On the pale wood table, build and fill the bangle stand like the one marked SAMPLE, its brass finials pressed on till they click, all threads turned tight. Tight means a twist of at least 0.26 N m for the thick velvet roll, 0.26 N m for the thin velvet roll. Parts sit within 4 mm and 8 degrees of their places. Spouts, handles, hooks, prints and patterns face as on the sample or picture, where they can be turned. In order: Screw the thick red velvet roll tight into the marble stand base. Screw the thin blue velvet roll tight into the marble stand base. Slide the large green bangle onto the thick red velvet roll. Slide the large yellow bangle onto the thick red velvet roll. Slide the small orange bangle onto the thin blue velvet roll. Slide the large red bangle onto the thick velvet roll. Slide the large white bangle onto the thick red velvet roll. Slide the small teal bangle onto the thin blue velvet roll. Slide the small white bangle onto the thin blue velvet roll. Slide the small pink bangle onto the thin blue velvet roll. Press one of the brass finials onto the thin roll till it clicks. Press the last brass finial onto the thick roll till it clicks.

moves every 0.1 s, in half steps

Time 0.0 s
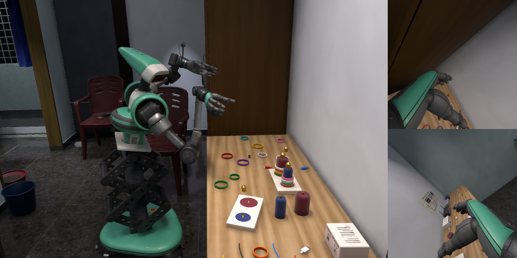C519 R533587585586519452451503413096t515488623i521606624m504606625r487607622l472604602e487661623 L519563704572519434438474426096t515512623i521394624m504394625r487393622l472396602e458585791

hold
R497494500e502496514 L497494500
R497482500e502486543 L496480498e496484498
R494466499500500497500e497472559 L494464499e490470498
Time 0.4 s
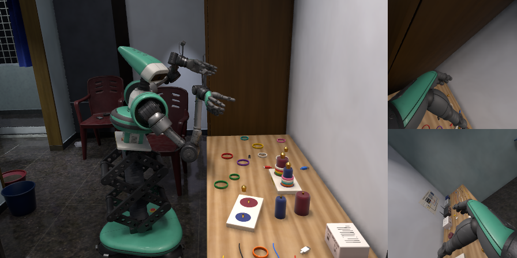C519 R533585585586519452451503413096t515488623i521606624m504606625r487607622l472604602e488660627 L519560703572519434438474426096t515512623i521394624m504394625r487393622l472396602e457584790

R494452499e493456563 L493454498500500497500e485458497
R496444498e493444560 L494446499e483452496
R497444500e492440553 L497446500e483452496
R500454500e486448543 L500454500e485456497
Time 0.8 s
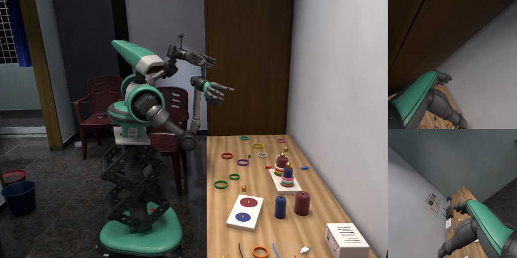C519 R531573585586518452451504413096t515488623i521606624m504606625r487607622l472604602e487649639 L518549703572518434438475426096t515512623i521394624m504394625r487393622l472396602e454574789

R501460502e483454533 L503460500e486458499
R503462500e482454528 L503460500e487460497
R500458500e485450528 L501458502e487458497
R500458500e485450528 L500458500e487458497
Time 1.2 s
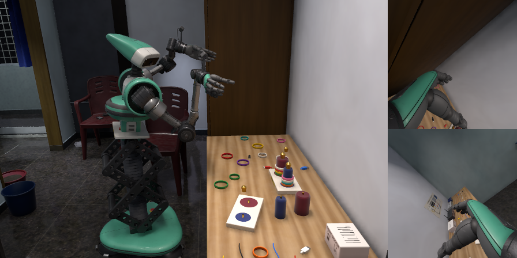C519 R532565585586518452451504413096t515488623i521606624m504606625r487607622l472604602e483638646 L518540703572519434438475426096t515512623i521394624m504394625r487393622l472396602e451565789

R500460500e485450528 L500460500e489460499
R501460502e485450528 L501462502e490462498
R501460502e485448528 L503462503e490462498
R503464500e483450530 L504464502500500503500e490464498
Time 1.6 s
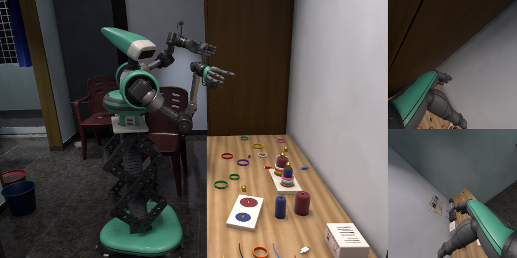C519 R532556585586518452451504413096t515488623i521606624m504606625r487607622l472604602e480628652 L518532703572519434438475425096t515512623i521394624m504394625r487393622l472396602e449557788

R503474500e476458530 L503474500e492468499
R503488500e482472528 L503490500
Re493488519
R501502502
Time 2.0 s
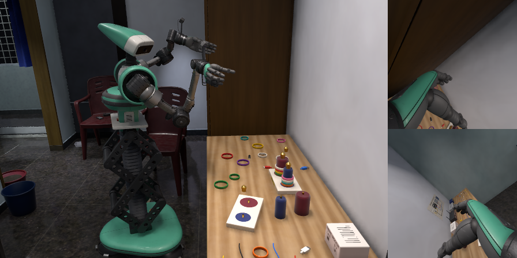C519 R532554585586519452451503413096t515488623i521606624m504606625r487607622l472604602e477622658 L519530704572519433438474426096t515512623i521394624m504394625r487393622l472396602e448553789

hold
R500496500500500500500
hold
hold
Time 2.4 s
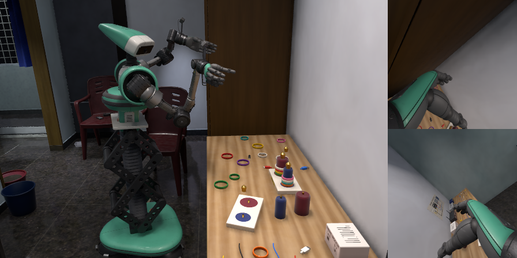C519 R533554585586519452451503413096t515488623i521606624m504606625r487607622l472604602e477621658 L519530704572519434438474426096t515512623i521394624m504394625r487393622l472396602e448553788

Ri501500500r500487501l500497502
Ri502500500m501500500r500460494l502476507
Rm502500500r502439468l506444494
Ri502500500m502500500r503448451l507439465
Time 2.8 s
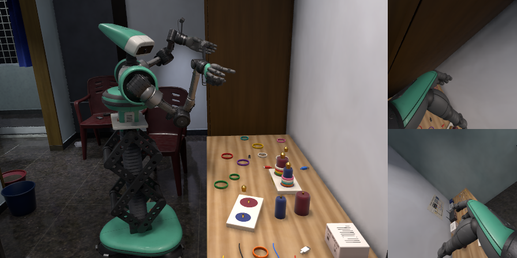C519 R533554585586519452451503413096t515488623i523605624m505606625r488553604l476562606e477621658 L519530704572519434438474426096t515512623i521394624m504394625r487393622l472396602e448553788

Rr502475452l504461454
Rr501495473l502489464
Rl500500488
Rl501500498
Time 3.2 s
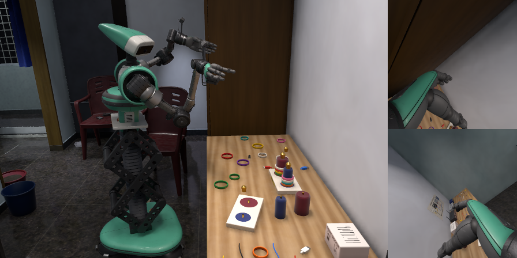C519 R533554585586519452451503413096t515488623i524605624m506606625r490540567l478538563e477621658 L519530704572519434438474426096t515512623i521394624m504394625r487393622l472396602e448553788

Rr500500499l501500498 B500498499
Rl501500498 B501492497
B502485494
Rl500500499 B502478492
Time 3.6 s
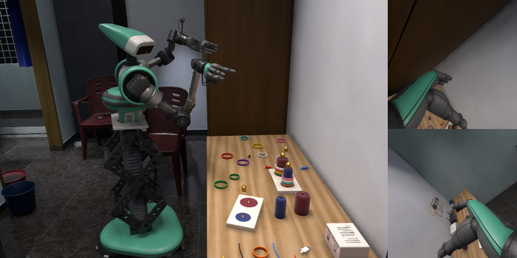C519 R533553581585518451450503414096t515488623i524605624m506606625r490540566l479538561e478621654 L520530700571519433437474426096t515512623i521394624m504394625r487393622l472396602e450553785

B502471489
B503464487
Rl500501499 B504458484
B504453482
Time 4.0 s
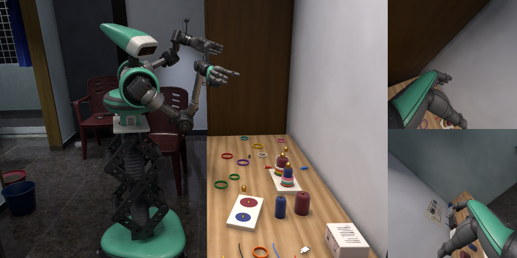C519 R534554560583519448446503416096t515488623i524605624m506606625r490540566l479539560e482621638 L527530679569519430434474429096t515512623i521394624m504394625r487393622l472396602e459553770

B504448480
B504444479
B505440477
B505437476
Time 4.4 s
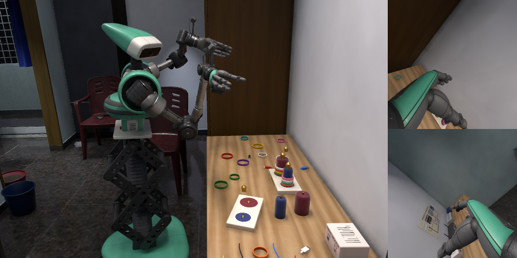C519 R534554530580519442441503419096t515488623i524605624m506606625r490540566l479539560e487621611 L535530649564519425430474433096t515512623i521394624m504394625r487393622l472396602e472553745

B505435476
B505435475
B505435475
B505435475
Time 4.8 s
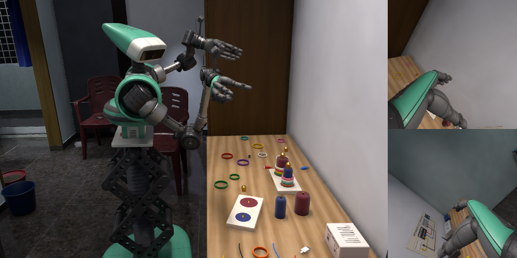C519 R533554494575519437435503424096t515488623i524605624m506606625r490540566l479539560e491621580 L541530613558519421425474439096t515512623i521394624m504394625r487393622l472396602e486553714

B504436476
B504439477
B505442478
B505445479
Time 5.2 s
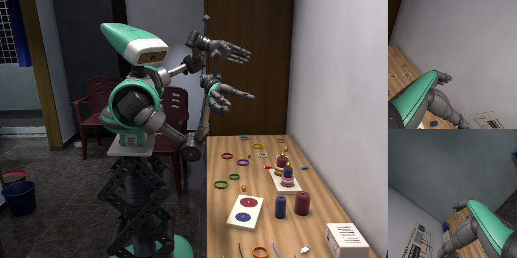C519 R528554461571519432430503428096t515488623i524605624m506606625r490540566l479539560e493621549 L545530579553519417421475444096t515512623i521394624m504394625r487393622l472396602e497553683

B504450481
B503455483
B503461485
B503467487
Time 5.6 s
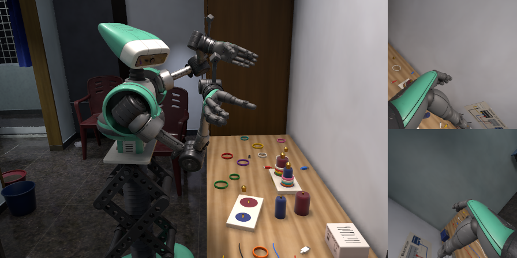C519 R523554438567519429427503432096t515488623i524605624m506606625r490540566l479539560e492621527 L546530555549520415419475448096t515512623i521394624m504394625r487393622l472396602e503553660

B503474490
B502481493
B501488496
hold
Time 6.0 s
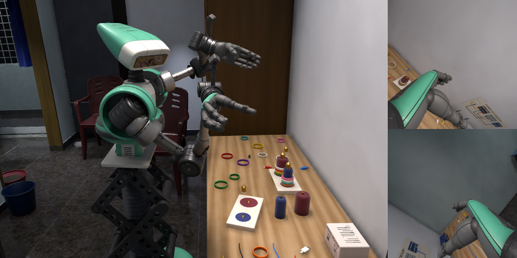C519 R522554429566519427426503433096t515488623i524605624m506606625r490540566l479539560e492621517 L546530546547520414418474449096t515512623i521394624m504394625r487393622l472396602e506553650

hold
hold
hold
hold
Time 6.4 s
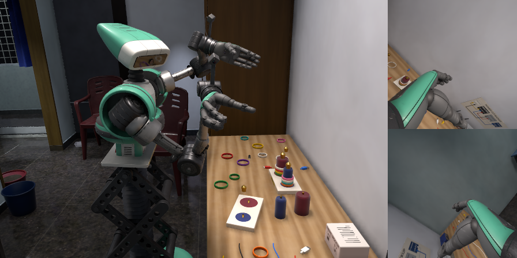C519 R521554431566519427426503433096t515488623i524605624m506606625r490540566l479539560e492621517 L546530547547519414418474449096t515512623i521394624m504394625r487393622l472396602e506553650

hold
hold
hold
hold
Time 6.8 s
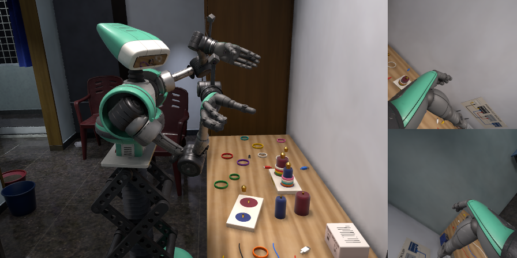C519 R521554430566519427426503433096t515488623i524605624m506606625r490540566l479539560e492621516 L546530547547519414418474449096t515512623i521394624m504394625r487393622l472396602e506553650

B500504500
B501514500
B502529499
B502541499
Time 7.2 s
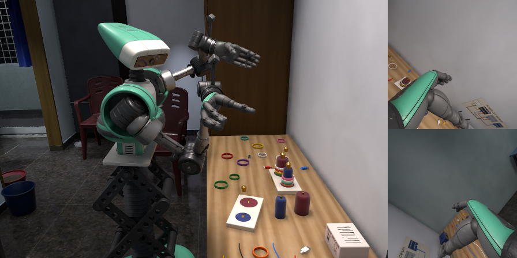C519 R522555436566519427426504433096t515488623i524605624m506606625r490540566l479539560e493621522 L547530552547520414418475449096t515512623i521394624m504394625r487393622l472396602e507553655

B502547499
B502545500
B502537500
B501523499
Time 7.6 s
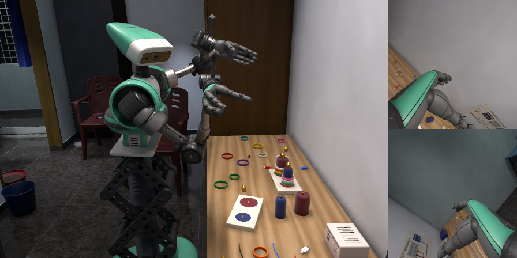C519 R523553458566518427426503433096t515488623i524605624m506606625r490540566l479539560e494621540 L548530574547519414418474450096t515512623i521394624m504394625r487393622l472396602e508553674

hold
hold
hold
hold
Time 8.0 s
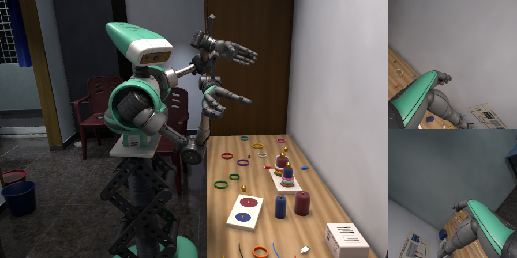C519 R523554454566519427425504434096t515488623i524605624m506606625r490540566l479539560e494621542 L548530571547520414418475450096t515512623i521394624m504394625r487393622l472396602e509553675

hold
hold
hold
hold
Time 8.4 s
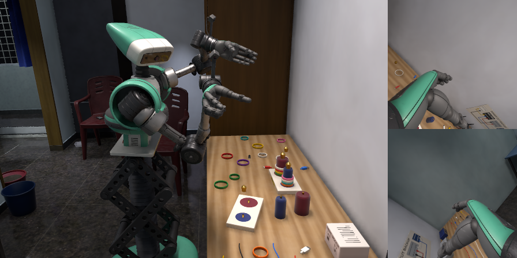C519 R523554457566519427425503433096t515488623i524605624m506606625r490540566l479539560e494621542 L548530573547519414418474449096t515512623i521394624m504394625r487393622l472396602e509553676

hold
hold
hold
R507498505498498501500
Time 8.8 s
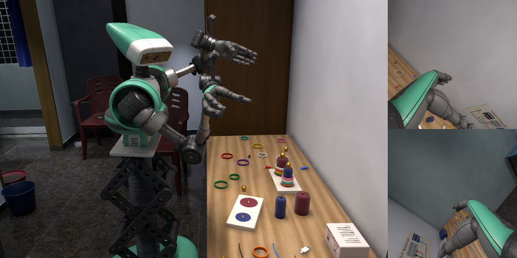C519 R523554456566519427425503433096t515488623i524605624m506606625r490540566l479539560e494621542 L548530572547519414418474449096t515512623i521394624m504394625r487393622l472396602e509553675

R530496508498490507500
R571496516494478518500e502500490
R613498533489462527500e502500480
R651508553485450538500e499502474
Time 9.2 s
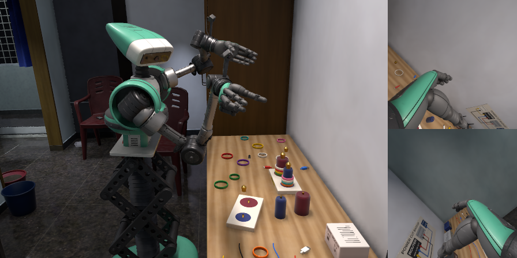C519 R541554462576526440441489420096t515488623i524605624m506606625r490540566l479539560e494621540 L548530572547519414418474449096t515512623i521394624m504394625r487393622l472396602e509553675

R682522578479438549500e501500473
R698544600475430560500e500498469
R701576622473422567500e499498464
R688612635469418572500e498498460
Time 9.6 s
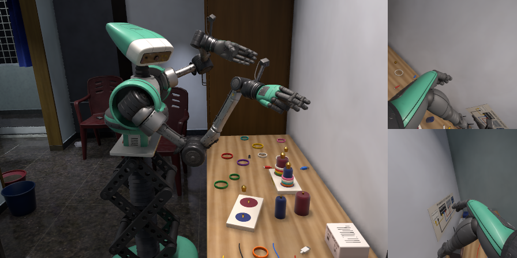C519 R582566485580554474498459409096t515488623i524605624m506606625r490540566l479539560e495620534 L548530572547519414418474449096t515512623i521394624m504394625r487393622l472396602e509553675

R663650640469418575500e497500459
R630680631470420577500e497500459
R590700615475422576500e495498460
R553708591479428572500e494498461
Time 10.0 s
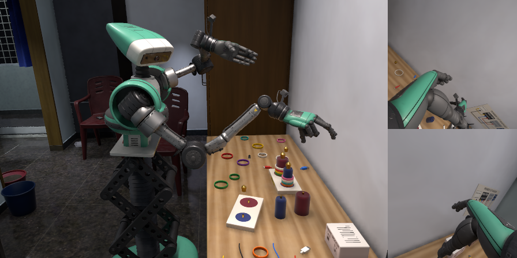C519 R606606511548588497567461436096t515488623i524605624m506606625r490540566l479539560e495620526 L548530572547519414418474449096t515512623i521394624m504394625r487393622l472396602e509553675

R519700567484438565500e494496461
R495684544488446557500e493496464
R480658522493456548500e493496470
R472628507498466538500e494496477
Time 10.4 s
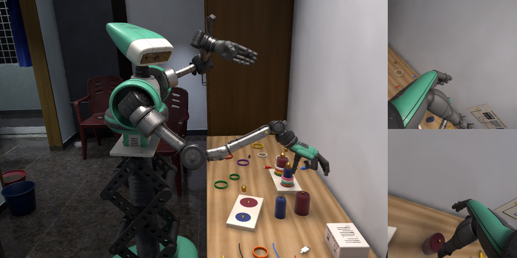C519 R604642519511599499594490468096t515488623i524605624m506606625r490540566l479539560e494619519 L548530572547519414418474449096t515512623i521394624m504394625r487393622l472396602e509553675

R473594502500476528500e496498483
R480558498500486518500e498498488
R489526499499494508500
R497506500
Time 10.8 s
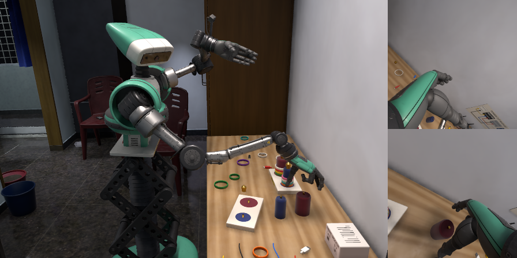C519 R600653519499600500597501477096t515488623i524605624m506606625r490540566l479539560e493618516 L548530572547519414418474449096t515512623i521394624m504394625r487393622l472396602e509553675

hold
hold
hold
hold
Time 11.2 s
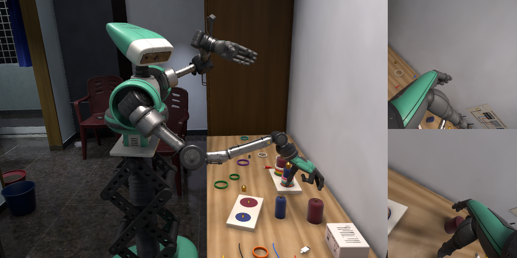C519 R600653519499600500597500477096t515488623i524605624m506606625r490540566l479539560e493618516 L548530572547519414418474449096t515512623i521394624m504394625r487393622l472396602e509553675

hold
R504496489t500503501i500494501m500497500
R511492475t500508501i500492501m500491500
R518488456501500502500t500512501i500493501m500488500
R522488445t500506500i500495500m500490500
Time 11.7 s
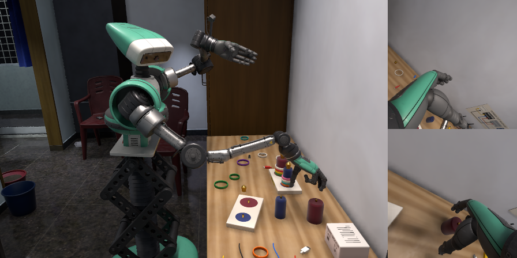C519 R602652515499600500597501477088t515495624i524598625m506598625r490540566l479539560e495616515 L548530572547519414418474449096t515512623i521394624m504394625r487393622l472396602e509553675

R525490443t500504500i500495500m500495500
R523496447t500503500m500498500
R518502459t500508501m500497500l500500499
R511506475t500502500m500499500l501500500
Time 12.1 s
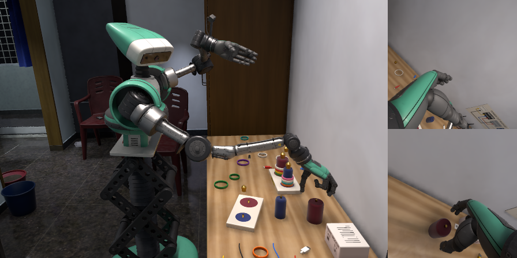C519 R607651504498600501597502477077t515501624i524593625m506593625r490540566l478539560e499608514 L548530572547519414418474449096t515512623i521394624m504394625r487393622l472396602e509553675

hold
R500502497
hold
hold
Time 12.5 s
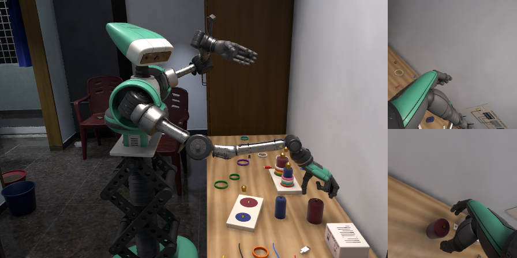C519 R607652503499600500597501477077t515501624i524593625m506592625r490540566l479539560e500607514 L548530572547519414418474449096t515512623i521394624m504394625r487393622l472396602e509553675

R500510503
R500522503
R498536504
R500544503
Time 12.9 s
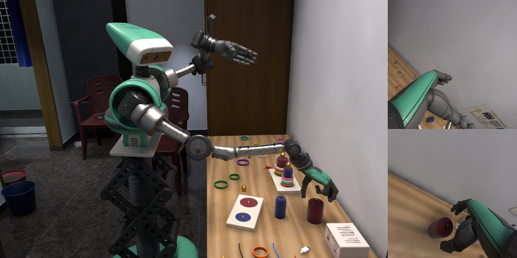C519 R607658503499600500597501477077t515501624i524593625m506592625r490540566l479539560e500608515 L548530572547519414418474449096t515512623i521394624m504394625r487393622l472396602e509553675

R500548503
R500544500
R500534500
R500520500
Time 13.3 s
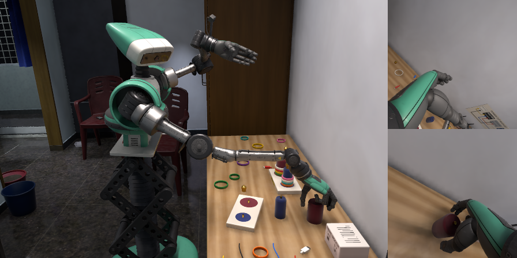C519 R607666503499600500597502477077t515501624i524593625m506592625r490540566l479539560e501608517 L548530572547519414418474449096t515512623i521394624m504394625r487393622l472396602e509553675

R500508500
hold
hold
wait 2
Rt500506500i500495500m500494500
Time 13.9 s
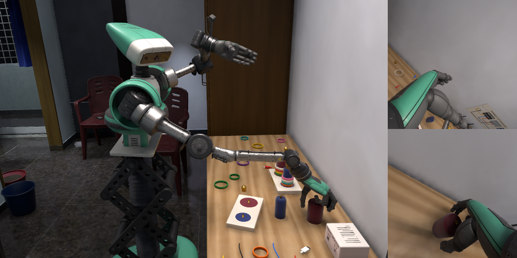C519 R607667503499600500597501477076t515501624i524593625m506592625r490540566l479539560e501608517 L548530572547519414418474449096t515512623i521394624m504394625r487393622l472396602e509553675

Rt500511500i500489500m500489500
Rt500512500i500488500m500488500
Rt500501500i500499500m501500500
Rt500506500i500498500m500497500r500500499l500500499
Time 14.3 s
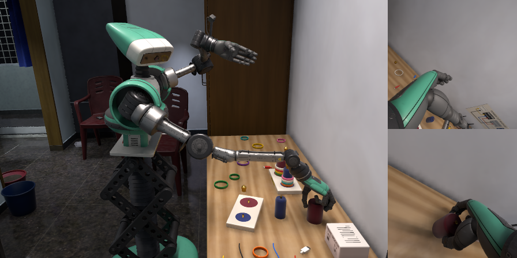C519 R607667503499600500597501477058t515510624i524584626m506583625r490540566l479539560e501608517 L548530572547519414418474449096t515512623i521394624m504394625r487393622l472396602e509553675

Rt500514499i499494500m500494499r500500497l500500498
Rt501523497i499488499m500488498l500500497
Rt501520497i499490499m500490498r500500497
Rt502520496i499488498m500488497r500500497l501501497
Rt501519497i499489499m500489498
Rt501517497i499490499m500490498r500500497l501501498
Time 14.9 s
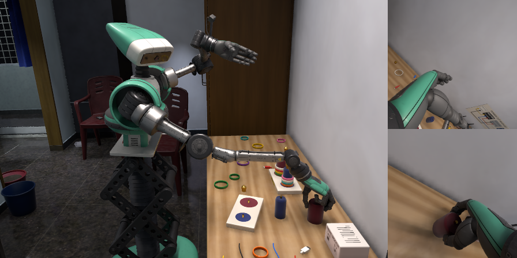C519 R607667503499600500597501477049t515516624i524580625m506579625r490540561l479540555e501608517 L548530572547519414418474449096t515512623i521394624m504394625r487393622l472396602e509553675

Rt501514498i500492500m500492499r500500497l500500498
Rt501512498i500493499m500493499l500500498
Rt501510498i500494499m500494499r500501497l500500498
Rt501509499i499495499m500495499l500501498
Rt501508499i499496500m500496499
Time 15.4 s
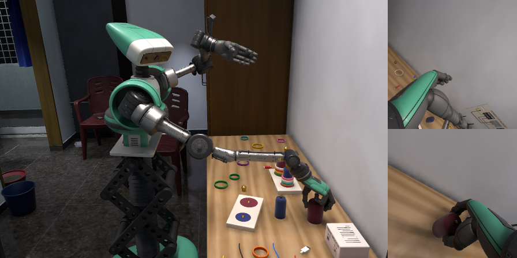C519 R607667503499600500597501477050t515514624i524580625m507579625r490541557l479541552e501608517 L548530572547519414418474449096t515512623i521394624m504394625r487393622l472396602e509553675

Ri499497500r500501499
Rt500509499i500496500r500502499l500501499
Rt500511499
R500484500i500495500m500495499
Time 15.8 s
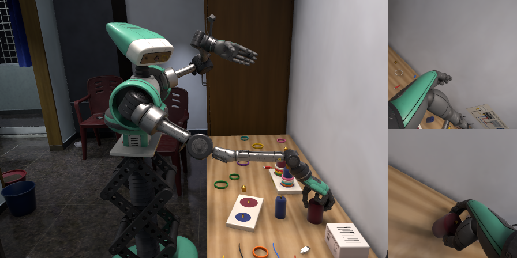C519 R607667503499600500597501477050t515515624i524580625m507579625r490543556l478542551e501608517 L548530572547519414418474449096t515512623i521394624m504394625r487393622l472396602e509553675

R498468501500496500500
R494450502500480500500t500510499
R490440506500464500500
R481434511502450499500
